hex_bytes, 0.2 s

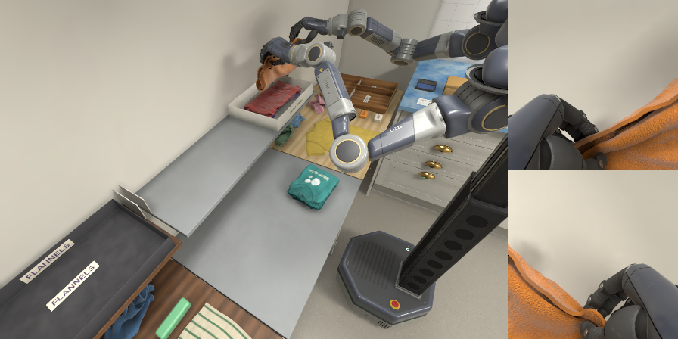R 134 375 1080, -66 72 21, -69 -69 22, 4, tips 16 41 122, 22 60 125, 4 60 125, -13 55 122, -28 56 109. L 30 375 920, -46 72 52, 49 69 -53, 6, tips 17 -40 122, 20 -61 126, 4 -61 125, -13 -56 122, -28 -57 110. Base. Camera 978, -6 71 70, 100 8 0

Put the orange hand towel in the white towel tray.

78B9189478697FF808FFF8008008008008008008008008008008008008008008007926E494379F7F2800FFF800800800800800800800800800800800800800800800800800800
